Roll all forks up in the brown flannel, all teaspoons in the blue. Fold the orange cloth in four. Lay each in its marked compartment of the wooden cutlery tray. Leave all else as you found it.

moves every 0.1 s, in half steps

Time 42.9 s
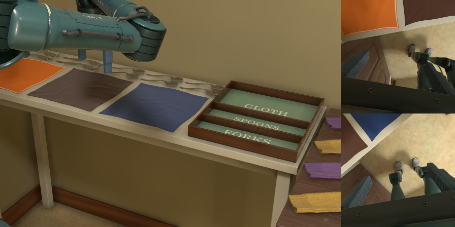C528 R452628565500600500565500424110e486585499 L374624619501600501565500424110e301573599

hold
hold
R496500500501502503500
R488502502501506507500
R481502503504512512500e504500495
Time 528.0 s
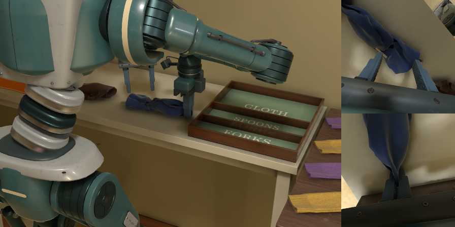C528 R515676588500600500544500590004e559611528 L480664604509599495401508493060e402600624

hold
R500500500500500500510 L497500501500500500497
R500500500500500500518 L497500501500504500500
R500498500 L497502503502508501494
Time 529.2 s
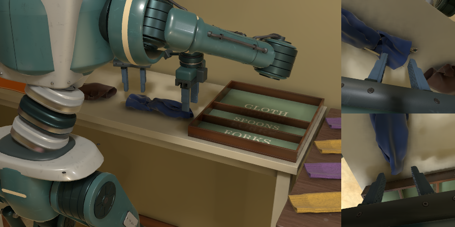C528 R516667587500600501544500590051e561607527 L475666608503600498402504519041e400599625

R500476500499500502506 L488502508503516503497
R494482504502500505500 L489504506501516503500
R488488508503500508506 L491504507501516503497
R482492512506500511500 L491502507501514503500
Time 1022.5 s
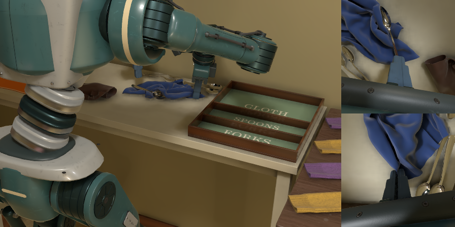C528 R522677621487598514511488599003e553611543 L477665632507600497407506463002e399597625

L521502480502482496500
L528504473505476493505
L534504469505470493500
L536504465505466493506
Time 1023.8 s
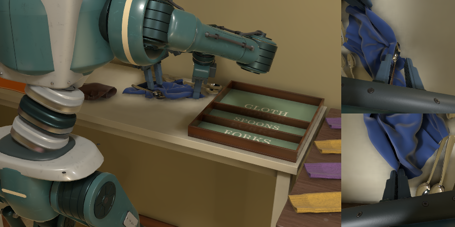C528 R522677621487598514511488599003e553611543 L491666619516598508431517430026e408599622

L488506514502498501493
L483512521504496502495
L481516525504496502495
L483512521504496502500
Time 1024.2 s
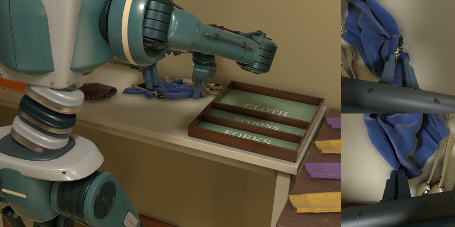C528 R522677621487598514511488599003e553611543 L487669623515598511433518428014e406600623

L487508516
L494506508502498501500
hold
L500500500
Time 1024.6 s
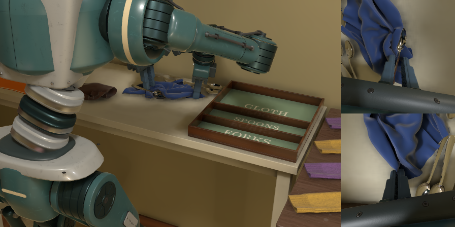C528 R522677621487598514511488599003e553611543 L486670625514598512434518427014e405600623

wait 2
L500504500
L499508502499500502500
L499514502497500503500
L501518503496500505500
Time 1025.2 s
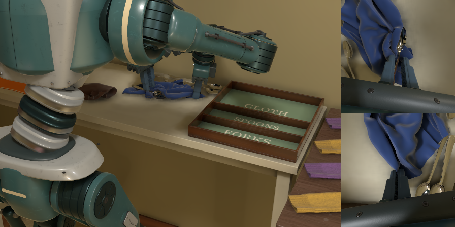C528 R522677621487598514511488599003e553611543 L485672625513599511434517427014e405601623

L501520503495500507497
L502520501496500505508
L502516501498500504500
L499512502498500504500
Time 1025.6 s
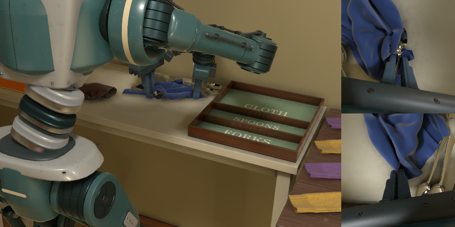C528 R522677621487598514511488599003e553611543 L486676626509599508433512427011e408603621

hold
L500504500
hold
hold
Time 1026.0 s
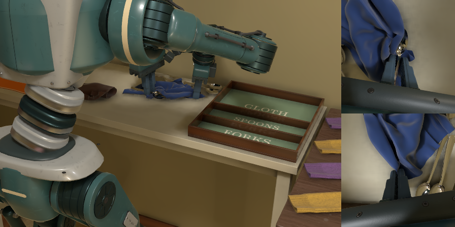C528 R522677621487598514511487599003e553611543 L486676626508599508433511427012e408603621

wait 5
L500504500500500500496
hold
L500504500500500500496
hold
hold
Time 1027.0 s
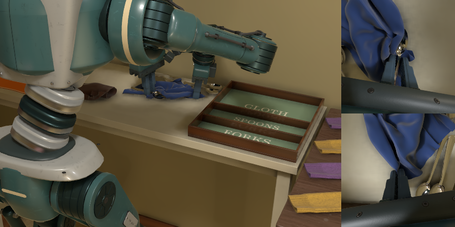C528 R522677621487598514511488599003e553611543 L486676626508599508433511427010e408603621

hold
L499504502500500500497
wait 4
L498504499500500500504
hold
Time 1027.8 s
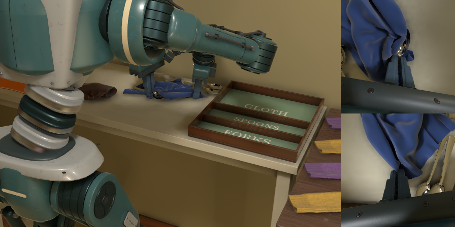C528 R522677621487598514511488599003e553611543 L486676626508599508433512427004e408603621

hold
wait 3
L496502500499500502490
L494498500
L487496499
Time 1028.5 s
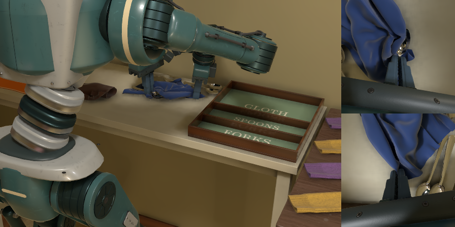C528 R522677621487598514511488599003e553611543 L485676626508599508433511427004e408603621

L485492500
L485490500
L486490498
L487494499
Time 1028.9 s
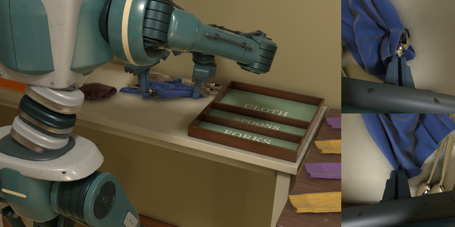C528 R522677621487598514511488599003e553611543 L482674625508599508433511426004e404602623

L489496500500500500500
hold
hold
hold
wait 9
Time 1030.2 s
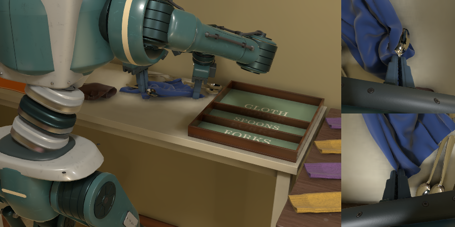C528 R522677621487598514511488599003e553611543 L481673626508599508433511426004e403602623

L496498500
L491498501
L489500500
L489500500
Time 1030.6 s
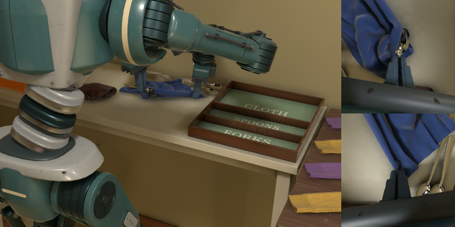C528 R521677621487598514511488599003e553611543 L480673625508599508433511426004e402602624

hold
hold
hold
hold
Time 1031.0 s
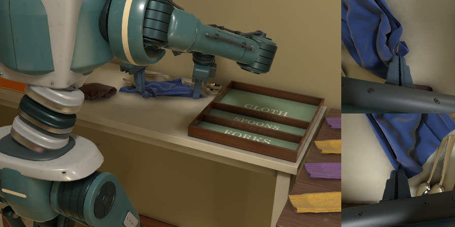C528 R522677621487598514511488599003e553611543 L479673625508599508433511426001e401602624

hold
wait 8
L496500500
L492500499
L492502499
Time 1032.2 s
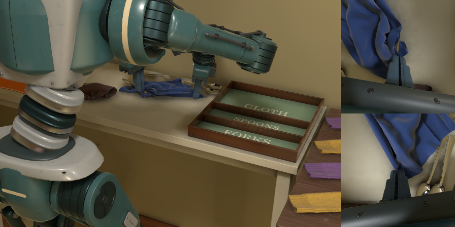C528 R522677621487598514511488599003e553611543 L478673625508599508433511426001e400602624

L492502499
hold
hold
L496500500
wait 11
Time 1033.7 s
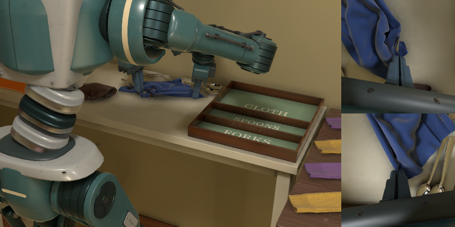C528 R521677621487598514511488599003e553611543 L477673625508599508433512426001e399602624

L493500501
L489500500
L487502499e492492503
L487502499
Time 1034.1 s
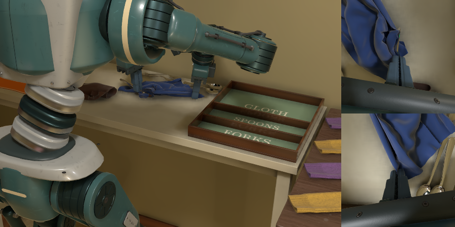C528 R521677621486598514511488599003e553611543 L476673625509599508434512426001e398601624

hold
hold
hold
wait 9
L491500501
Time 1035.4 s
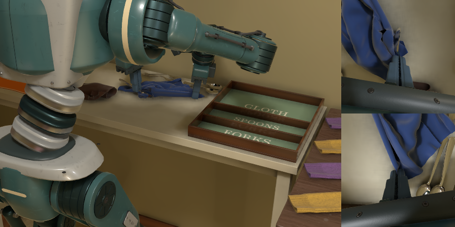C528 R521677621487598514511488599003e553611543 L476673625509599508433512426001e398601625

L488500502
L487502501
L487502499
hold
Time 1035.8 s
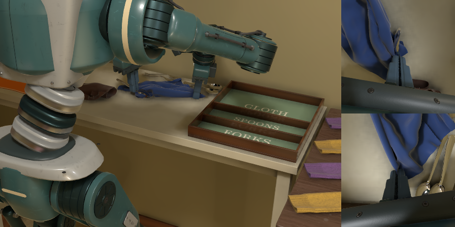C528 R522677621487598514511488599003e553611543 L473673625508599508433511426001e396601625

hold
hold
L497500501
L494500500
L492500499
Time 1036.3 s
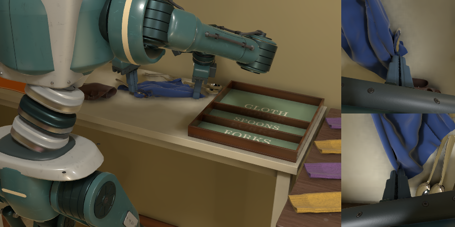C528 R522677621487598514511488599003e553611543 L473673625508599508433511427001e396601625

L491500501
hold
hold
hold
L499496502500498500500
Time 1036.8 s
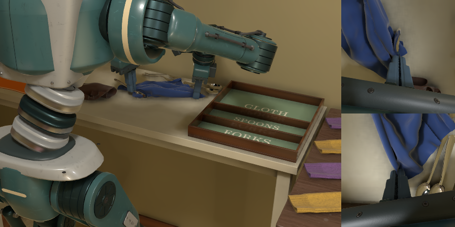C528 R522677621487598514511488599003e553611543 L472673625508599508433511427001e394600625

L498490504
L498482506497496501500
L497478507497494501500
L495474511497492501500
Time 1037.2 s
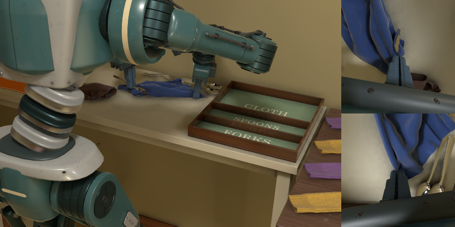C528 R522677621487598514511488599003e553611543 L471670626507599507435510424001e394599626

L494472510497492501500
L495472511497492501500
L496476509497494501500
L497482507498496499500
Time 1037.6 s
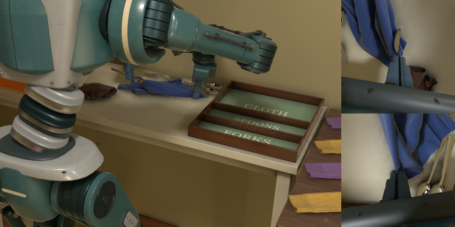C528 R522677621487598514511488599003e553611543 L470664628506600505440508421001e392596626

L498488504498496499500
L497494501
hold
hold
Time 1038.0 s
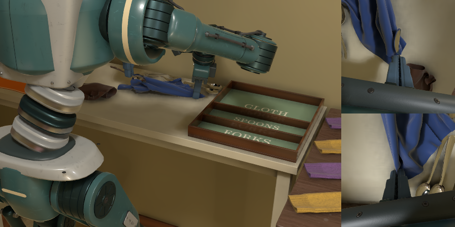C528 R522677621487598514511488599003e553611543 L470662629507600505441508419001e392596627

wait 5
L497498501
L493498501
L492498503
L492498503
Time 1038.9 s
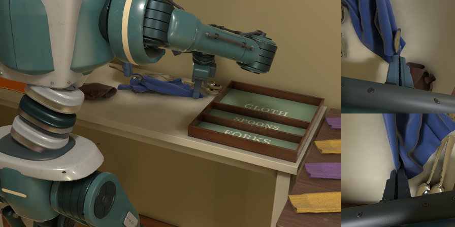C528 R522677621487598514511488599003e553611543 L469662629507600505441508420001e391596627

hold
hold
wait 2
L493498501
L490498503
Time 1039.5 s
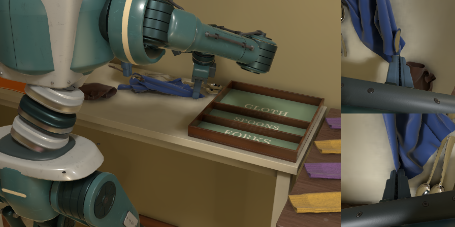C528 R521677621487598514511487599003e553611543 L468662629507600505441508420001e390595627

L490498503
L490498503
hold
hold
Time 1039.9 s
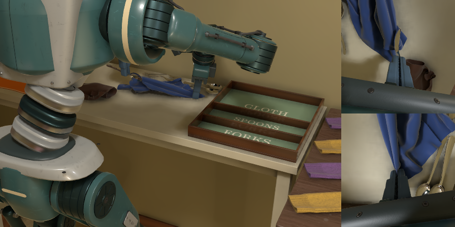C528 R521677621487598514511487599003e553611543 L467662630507600505441508420001e388595627

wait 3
L493498501
L491498501
L490498503
L490498503
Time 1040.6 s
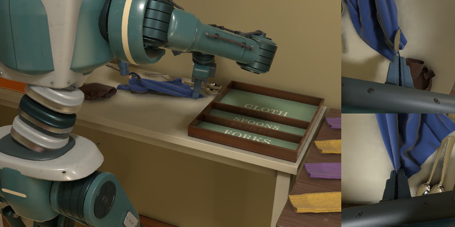C528 R521677621487598514511487599003e553611543 L466661630507600505441508419001e387595627

hold
hold
hold
hold
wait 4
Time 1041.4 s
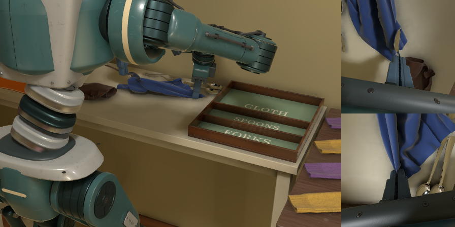C528 R521677621487598514511487599003e553611543 L465661630507600505441508419001e387595627

L493498501
L488498502
L488498504
L488498504
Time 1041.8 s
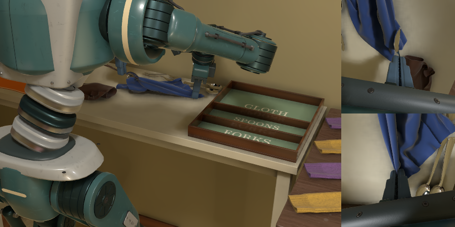C528 R521677621486598514511487599003e553611543 L464661630507600505441508420001e385595627

L490498503
L492498503
hold
hold
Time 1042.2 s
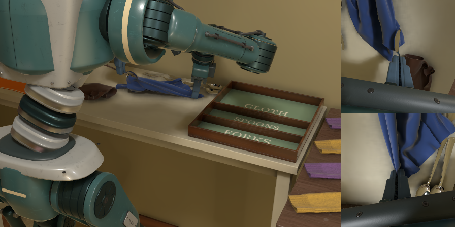C528 R521677621486598514511487599003e553611543 L463661630507600505441508419001e385595627

hold
hold
hold
hold
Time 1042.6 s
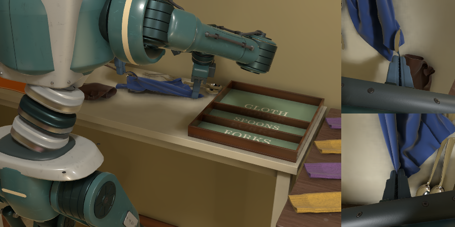C528 R521677621486598514511487599003e553611543 L463661630507600505441508419001e385595627

hold
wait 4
L495500502496500494500
L493500501491502485500
L493498501491502481500
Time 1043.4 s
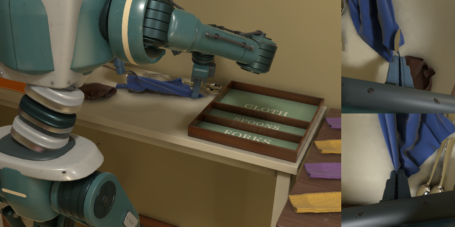C528 R521677621486598514511487599003e553611543 L463661630513599502441509419001e381596627

L493498501490502483500e460504497
L493498501494502489500
hold
hold
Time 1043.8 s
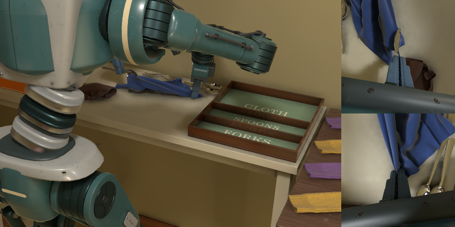C528 R521677621486598514511487599003e553611543 L463661630523597497442511420001e376597626

hold
L492498503497500497500
L490496503495500491500
L488494502493502491500
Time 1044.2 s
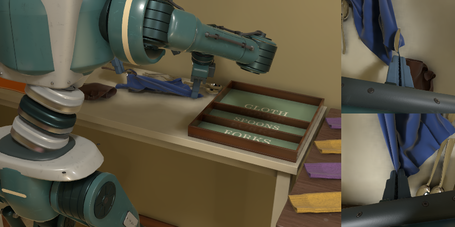C528 R520677621486598514511487599003e553611543 L463660630527596495442512419001e374597626

L488494504493502491500
hold
hold
hold
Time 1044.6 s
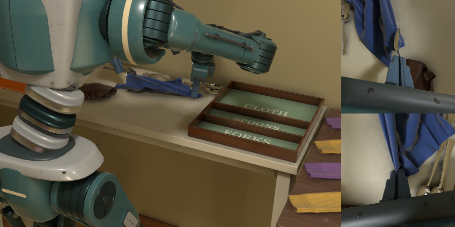C528 R520676621485598514511487599003e552611543 L462660630531595492442513419001e371598625

hold
L488496502500500500500
L488494504499500497500
L485494505497502497500
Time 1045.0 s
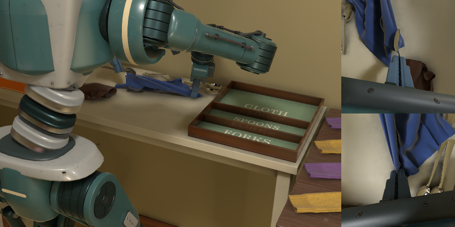C528 R520676621485598514511487599003e552611543 L462659631533594492443514419002e369598625

L486494503
hold
L490496504499500502500
hold
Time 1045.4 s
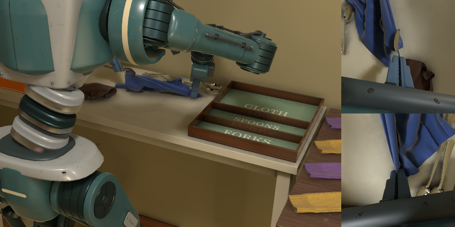C528 R520676621485598514511487599003e552611543 L461659631535593491443513419002e368598625

hold
hold
hold
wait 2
L488496504
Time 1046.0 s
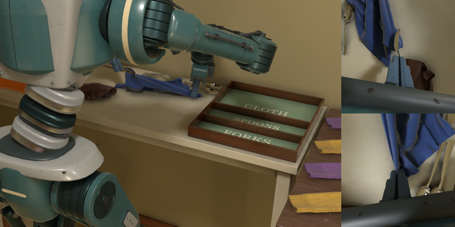C528 R520676621485598514511487599003e552611543 L461659631535593491442513419002e368598625

L485494505
L484492507
L482492506
hold
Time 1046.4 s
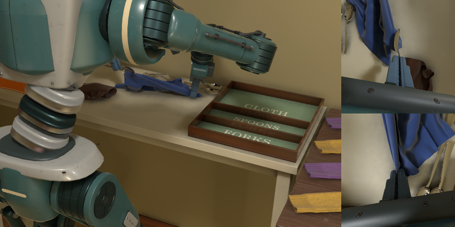C528 R519676621485598514511487599003e552611543 L460658631535593491443513419002e367598625

hold
hold
hold
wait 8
L488496504
